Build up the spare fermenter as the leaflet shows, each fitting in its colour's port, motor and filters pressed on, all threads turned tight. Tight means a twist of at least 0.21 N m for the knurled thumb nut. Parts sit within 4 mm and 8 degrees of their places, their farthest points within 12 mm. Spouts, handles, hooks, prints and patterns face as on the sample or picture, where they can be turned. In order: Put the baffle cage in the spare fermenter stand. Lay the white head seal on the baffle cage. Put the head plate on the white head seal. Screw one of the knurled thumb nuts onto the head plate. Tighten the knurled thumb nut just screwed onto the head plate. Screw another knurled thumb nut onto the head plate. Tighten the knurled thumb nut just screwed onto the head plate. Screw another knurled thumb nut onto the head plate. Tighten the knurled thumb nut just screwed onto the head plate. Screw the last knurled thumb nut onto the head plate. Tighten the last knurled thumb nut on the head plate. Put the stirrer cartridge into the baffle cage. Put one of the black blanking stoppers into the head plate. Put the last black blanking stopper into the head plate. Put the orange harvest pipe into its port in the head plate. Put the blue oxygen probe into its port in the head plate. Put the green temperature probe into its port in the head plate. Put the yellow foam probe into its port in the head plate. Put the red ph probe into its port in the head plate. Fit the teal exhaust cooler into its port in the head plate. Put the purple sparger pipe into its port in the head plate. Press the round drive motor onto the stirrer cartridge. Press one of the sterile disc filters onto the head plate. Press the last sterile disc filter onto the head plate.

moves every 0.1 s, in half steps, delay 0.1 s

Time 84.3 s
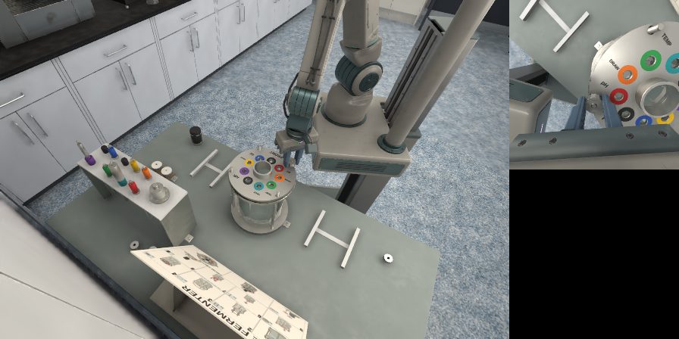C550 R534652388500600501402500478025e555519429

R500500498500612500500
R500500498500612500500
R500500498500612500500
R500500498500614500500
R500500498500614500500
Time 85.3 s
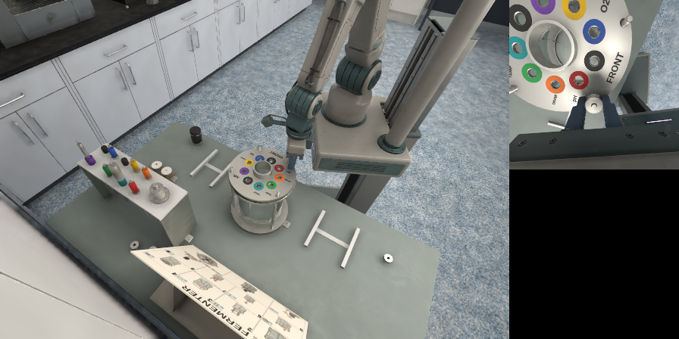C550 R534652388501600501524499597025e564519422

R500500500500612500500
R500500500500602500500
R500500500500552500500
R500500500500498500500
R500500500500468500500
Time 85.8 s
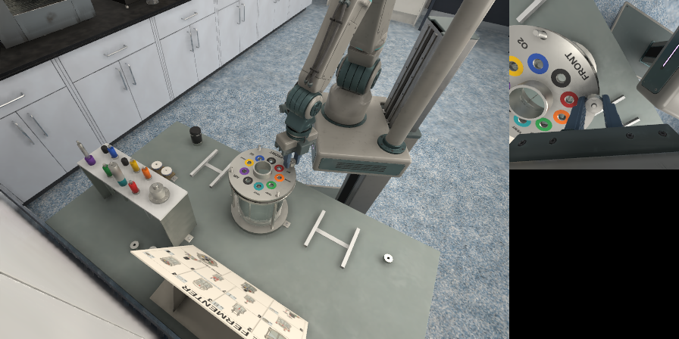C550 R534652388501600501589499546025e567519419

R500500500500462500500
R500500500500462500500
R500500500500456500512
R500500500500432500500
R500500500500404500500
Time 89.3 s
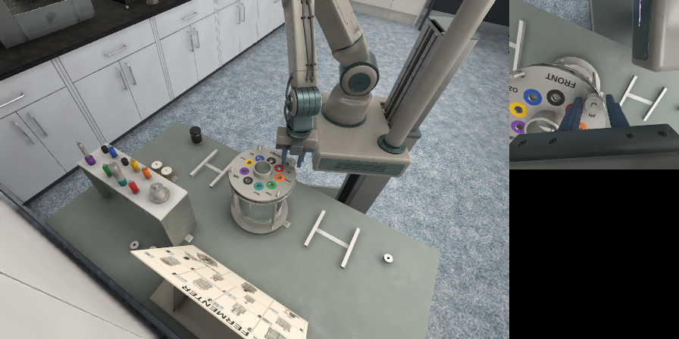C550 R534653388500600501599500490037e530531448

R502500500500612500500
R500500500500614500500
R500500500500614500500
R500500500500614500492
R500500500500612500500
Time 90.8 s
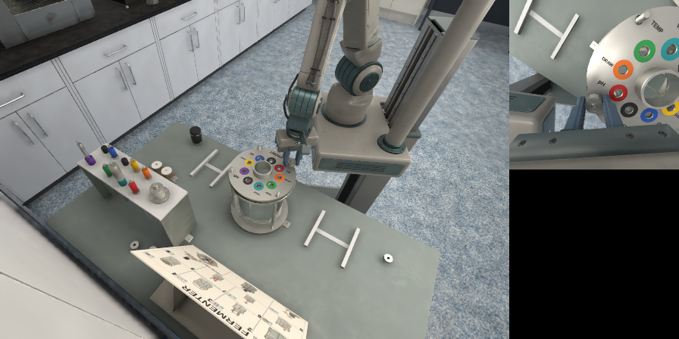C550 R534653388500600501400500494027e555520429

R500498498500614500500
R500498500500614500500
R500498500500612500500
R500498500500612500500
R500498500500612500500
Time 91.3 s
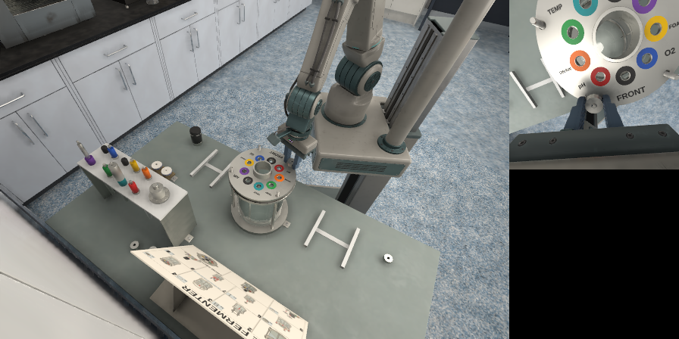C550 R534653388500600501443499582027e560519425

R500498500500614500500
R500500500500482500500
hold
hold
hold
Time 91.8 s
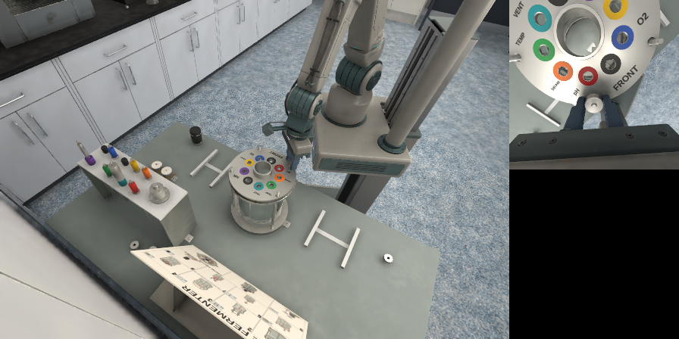C550 R534653388501600501473499596027e561519424

hold
R500500500500526500490
R500500500500550500500
R500500500500556500500
R500500500500548500500
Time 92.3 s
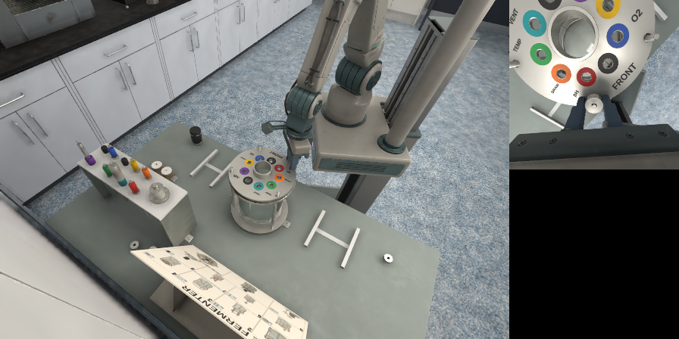C550 R534653388501600501487499599027e562519423

R500500500500530500500
hold
hold
R500500500500502500515
hold
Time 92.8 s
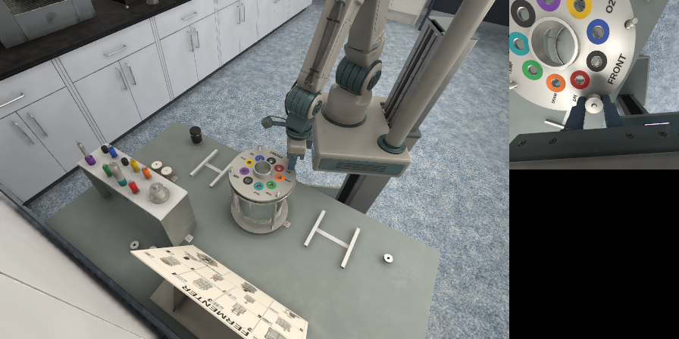C550 R534653388501600501509499600027e562519422

hold
hold
R500496502
R500478502
R502460500
R502452500
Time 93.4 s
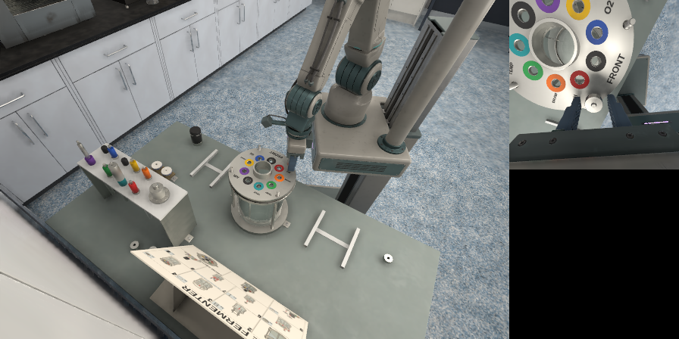C550 R534651388501600501510499599042e564518424

R500458500
R498474500
hold
hold
hold
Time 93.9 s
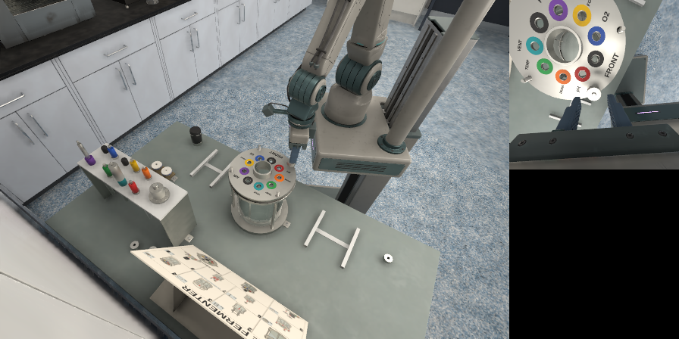C550 R534643388501600501510499599042e569516429

B496500503
B487500511
B478500519
B479500520
B489500511
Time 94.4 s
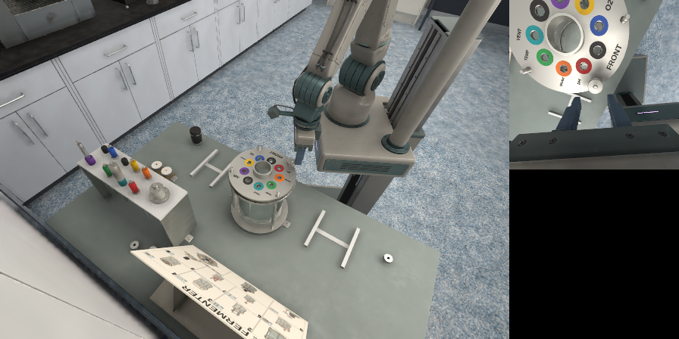C550 R540643386501600501508499600042e574516428

hold
hold
hold
hold
hold
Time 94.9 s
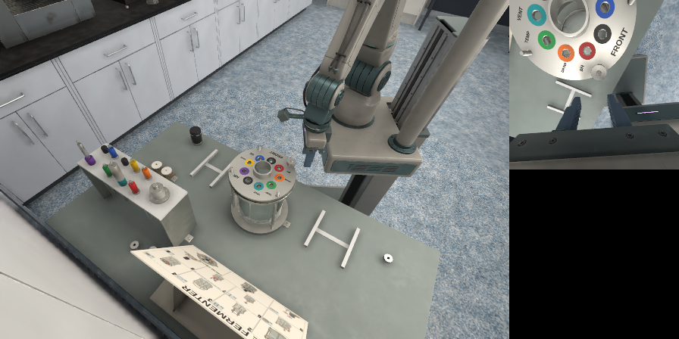C550 R544643384501600501506499600042e577516427

R518514486500484500500
R541528470500466500500
R563540457500448500500
R572546447500438500500
R580552444500432500500
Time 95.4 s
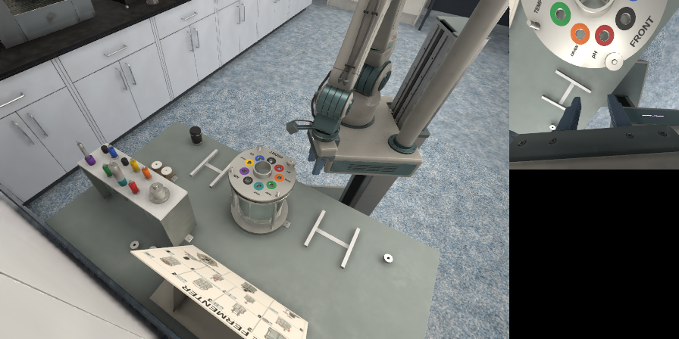C550 R551648379500600501484499599042e576517423

R581552442500432500500
R581552442498432500500
R581552442498432498500
R581552442500432498500
R581552442500432500500
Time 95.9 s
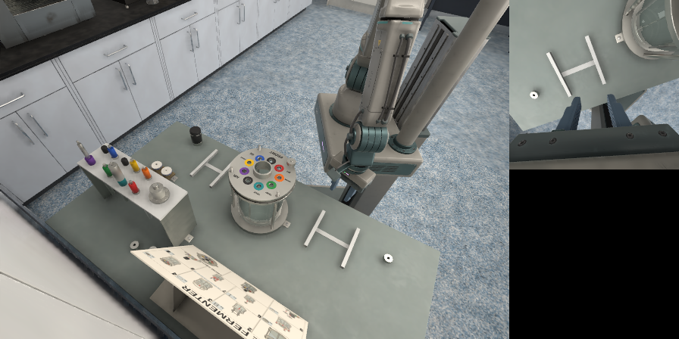C550 R572661365500600501430499571042e574524404

R580552444498432500500
R580552444498432500500
R579552442500434500500
R581552442500434500500
R580552444498432500500
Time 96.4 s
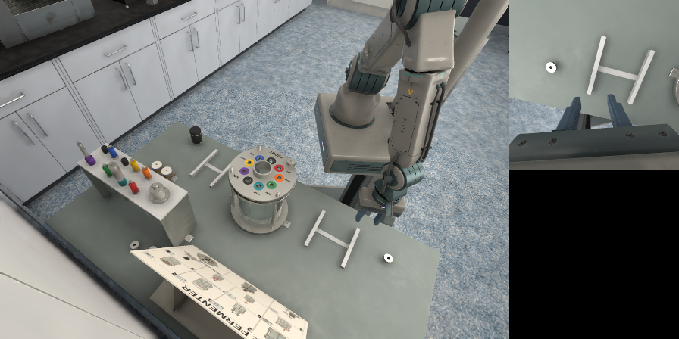C550 R592675349500600501401499517042e580537383

R578552446498432500500
R574556448500436500500
R565558453500446500500
R541556470498466500500
R517550488498484500500
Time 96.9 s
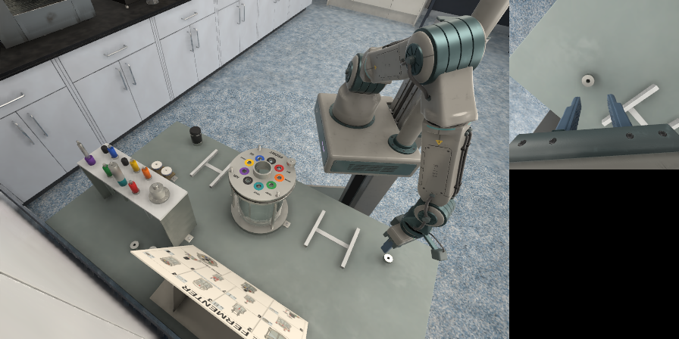C550 R612690335499600502408500460042e587554367

R502530498
R498510500
R498500500
hold
R500504500
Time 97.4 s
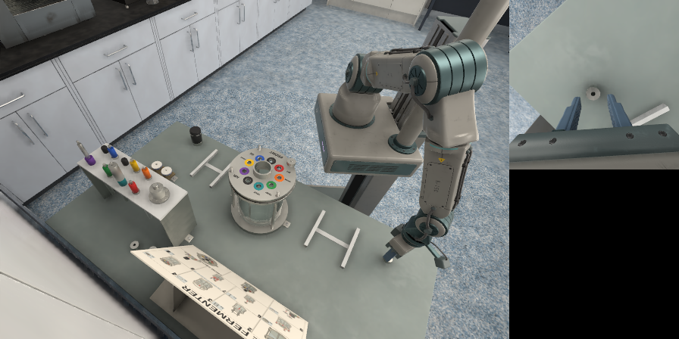C550 R614697333499600501412500453042e590560363

R500522500
R500544502
R500554502
R500546500
R500526500
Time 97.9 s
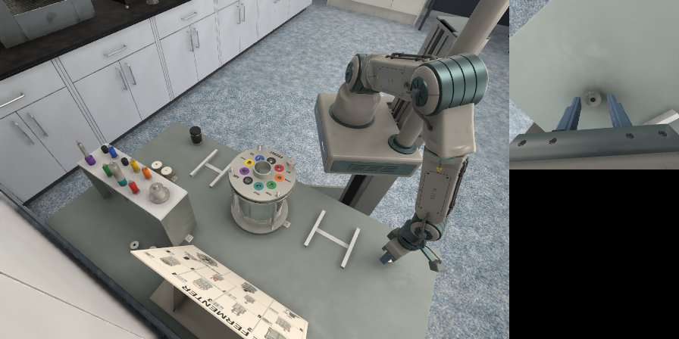C550 R614704334499600501411500454042e592565360

hold
hold
hold
R502500500
R504500500500500500460
R504500500500500500460
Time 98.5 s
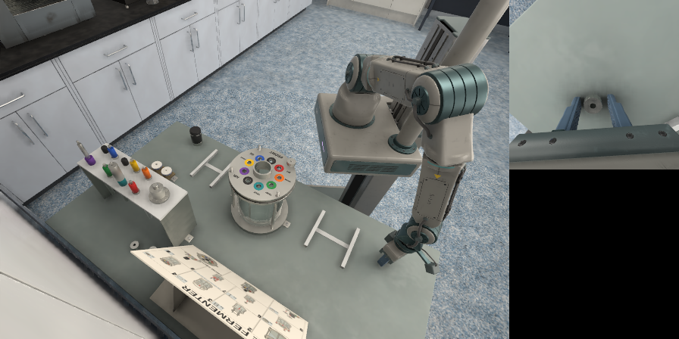C550 R614708334499600501411500454042e593568359

R502500500500500500473
hold
R500496500
R500472500
R496442502
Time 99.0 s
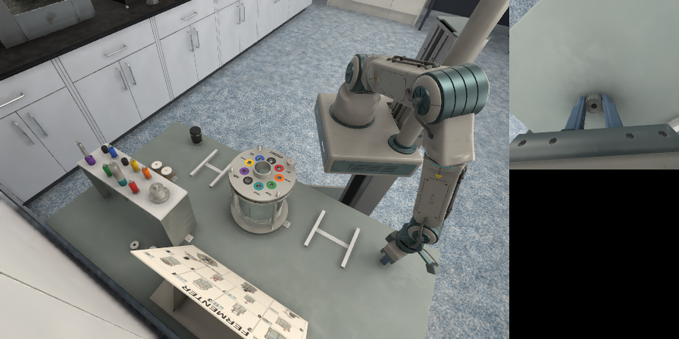C550 R615707333499600501411500454025e594568359

R483416506500496500500
R466406514500490498500
R441412522500480500500
R421426528500474500500
R412438533502470500500
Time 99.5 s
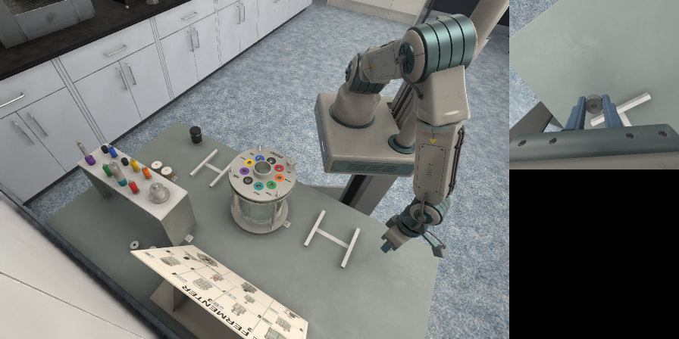C550 R606686337499600500417499445025e583552369

R408444534502470500500
R408444534500468500500
R408444534500468500500
R408444534500468500500
R408446534502470500500
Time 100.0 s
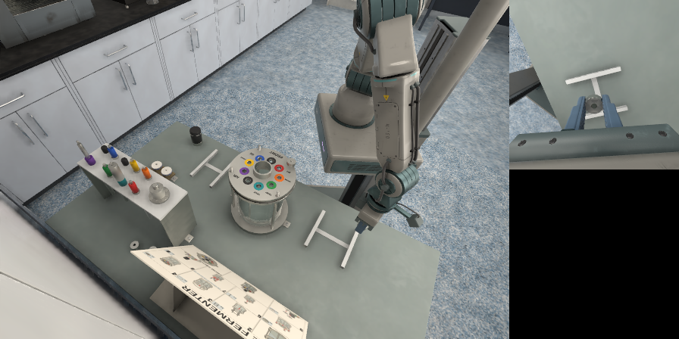C550 R582671346500600501435500424025e563540387

R408444534502470500500
R408444532500468500500
R408444534500468500500
R408446534500468500500
R406444534500468500500
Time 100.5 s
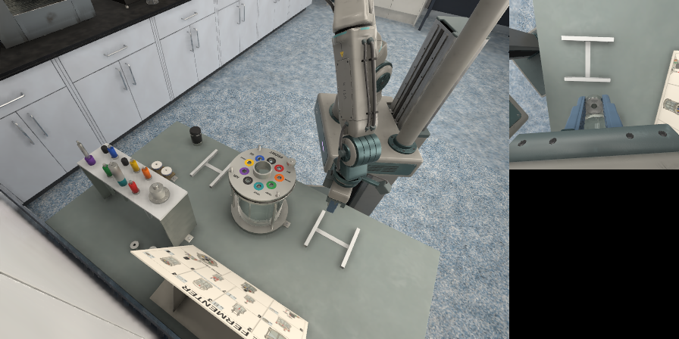C550 R558656355500600501459501409025e549532409

R406446534500468500500
R404450536500468502500
R402458536500468502500e470502569
R399468537502466500500e463512564
R395478539502464500500
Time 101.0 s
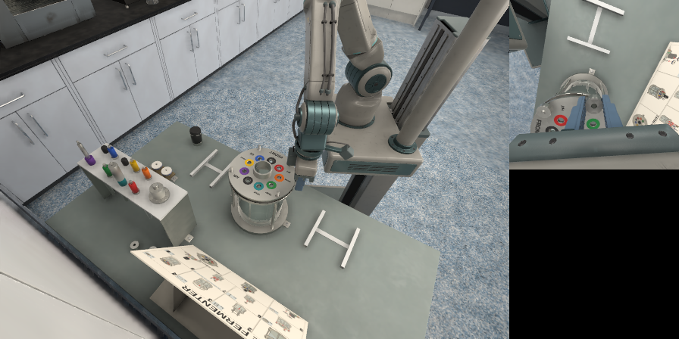C550 R534644363500600501487501401025e542530429

R393486537500464500500
R395490537500464500500
R393494539500464500500
R393496539500464502500
R395498539500464502500
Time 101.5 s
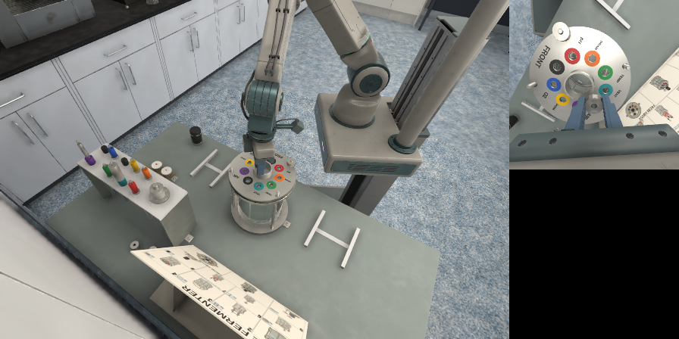C550 R506641373501600501520501402025e531536443

R404502536500466502500
R433520525500476500500
R464532512500488500500
R488526503
hold
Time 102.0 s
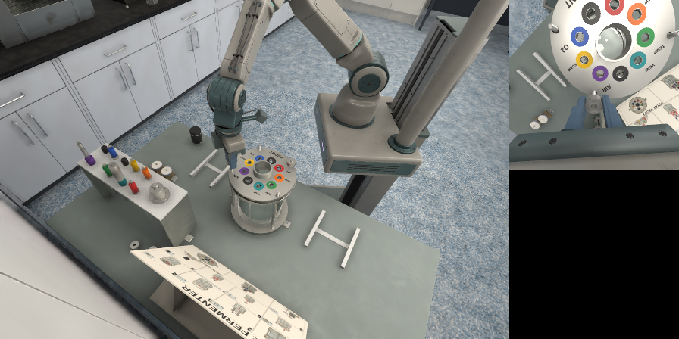C550 R488645380500600501540501408025e522546450

hold
hold
R500500500
R500504500
R500508500500500502500
R500510498
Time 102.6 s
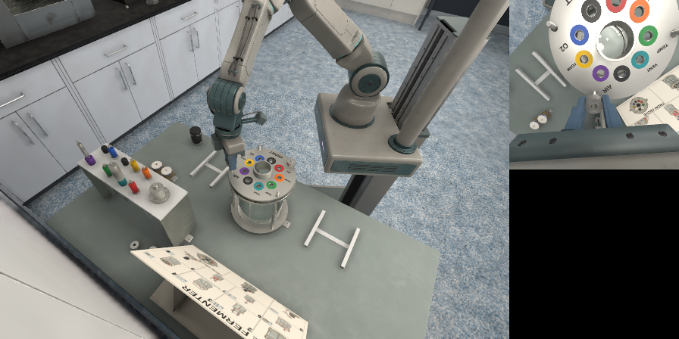C550 R488646380500600501540501408025e521546450

R500510498
R502510500
R500510502
R500510502
R500510500
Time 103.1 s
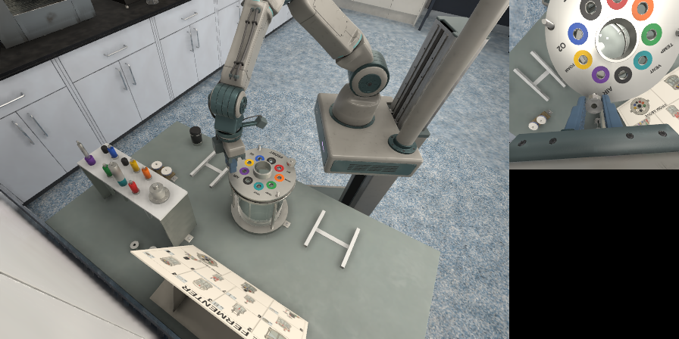C550 R488649380499600501540501408025e521547449

R500510498
R500510500
R500510500
R500510500
R500510500
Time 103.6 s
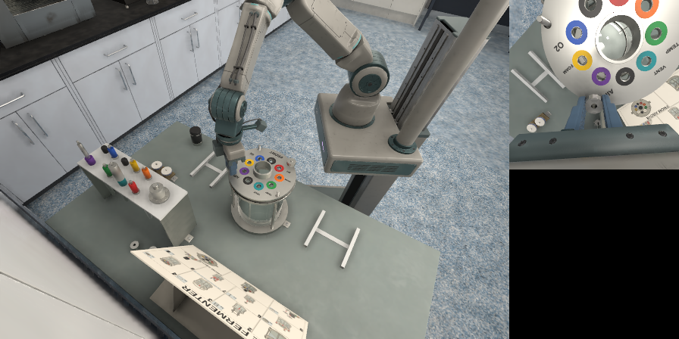C550 R488651380499600501540501408025e520548448

R500510498
R500500500
hold
hold
hold
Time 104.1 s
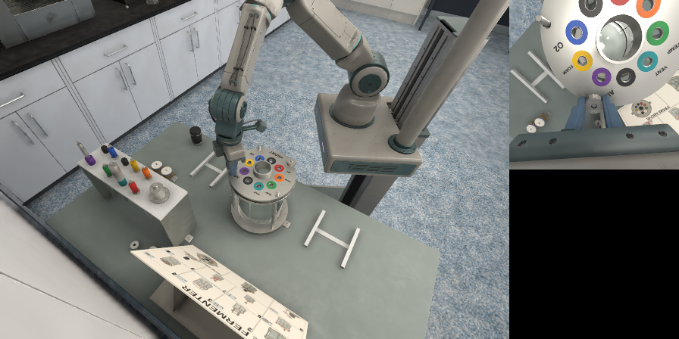C550 R488652380499600501540501408025e519549448

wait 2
R500500498500544500504
R500500498500588500500
R500500500500608500500
R500500500500610500500
R500500500500612500500
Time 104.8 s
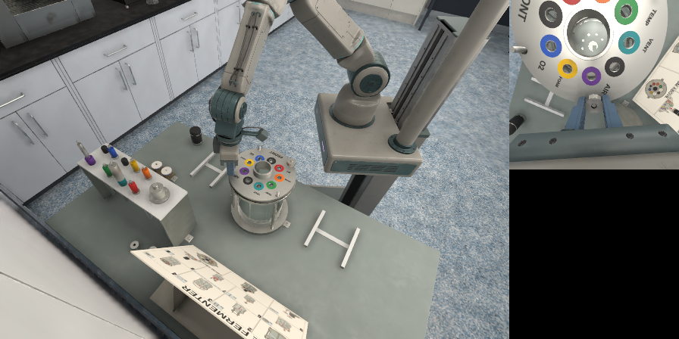C550 R488652380499600501491501400025e522545444

R500500500500610500500
R500500500500610500500
R500500500500610500500
R502500500500610500500
R502500500500610500500
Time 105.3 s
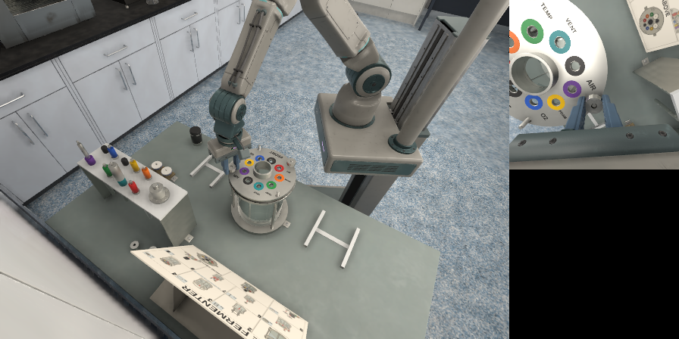C550 R488652380500600502411501454025e528539435

R502500500500610500500
R502500498500610500500
R502500498500610500500
R502500498498610500500
R502500498498610500500e514494479
